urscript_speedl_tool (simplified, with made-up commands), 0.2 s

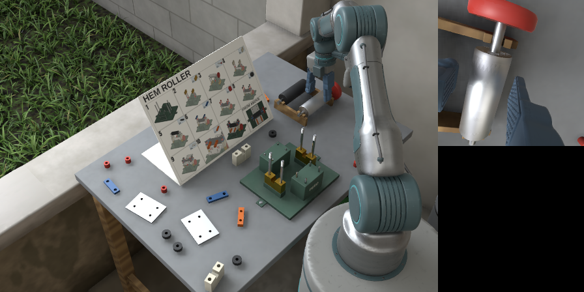R 324 1118 1313, 12 98 -13, 68 -17 -71, 57. Base. Camera 1189, -2 72 70, 100 3 0

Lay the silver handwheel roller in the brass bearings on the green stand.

speedl(in_tool([0.000, -0.018, 0.061, 0.00, 0.00, 0.00]), a=5)
rq_move(93)
set_base([0.000, 0.000, 0.00])
